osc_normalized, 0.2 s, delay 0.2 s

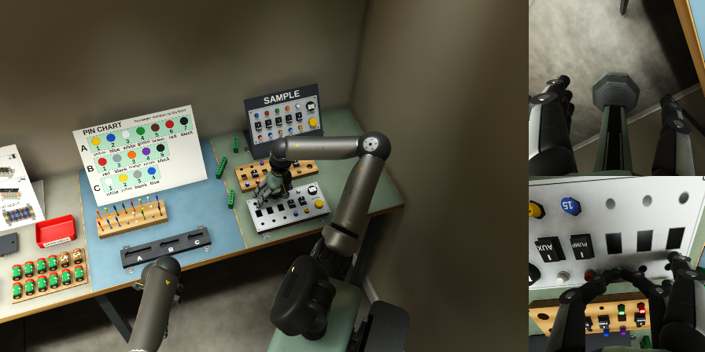R 346 -525 899, 3 2 -100, 76 65 4, 8, tips 0 -14 144, 23 78 145, 0 12 146, -23 77 145. L 484 22 946, 0 0 -100, 0 -100 0, 126, tips 0 76 145, 23 -74 147, 0 -74 147, -23 -74 147. Base. Camera 4 425 2385, 23 -55 -80, -92 -38 0

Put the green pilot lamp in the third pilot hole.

[0.000, 0.000, 0.000, 0.000, 0.000, 0.000, 0.78, 0.000, -0.028, 0.002, 0.000, 0.012, -0.006, 0.000, 0.027, 0.004, 0.000, 0.012, -0.006, 0.000, 0.000, 0.000, 0.000, 0.000, 0.000, -1.00, 0.000, 0.000, 0.000, 0.000, 0.000, 0.000, 0.000, 0.000, 0.000, 0.000, 0.000, 0.000, 0.000, 0.000, 0.000]
